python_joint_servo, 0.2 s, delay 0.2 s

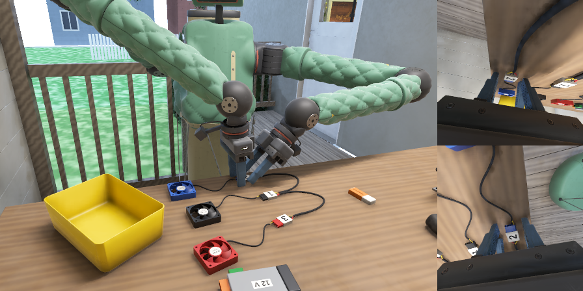R joints 120 25 -130 109 -66 55 145, 713 -41 15, -2 9 -100, -98 -18 0, 45. L joints 85 44 -92 115 92 -44 -12, 707 -10 18, 12 -67 -73, 98 18 0, 45. Torso joints 508. Camera 1375 -193 390, -91 14 -39, 14 99 2
right.servo_j([2.102, 0.440, -2.273, 1.897, -1.145, 0.954, 2.539])
right.gripper.move(0.045)
left.servo_j([1.492, 0.765, -1.605, 2.011, 1.612, -0.773, -0.201])
left.gripper.move(0.045)
torso.move(0.508)

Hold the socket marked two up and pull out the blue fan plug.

right.servo_j([2.100, 0.443, -2.273, 1.900, -1.150, 0.944, 2.543])
right.gripper.move(0.005)
left.servo_j([1.490, 0.765, -1.605, 2.012, 1.609, -0.771, -0.200])
left.gripper.move(0.005)
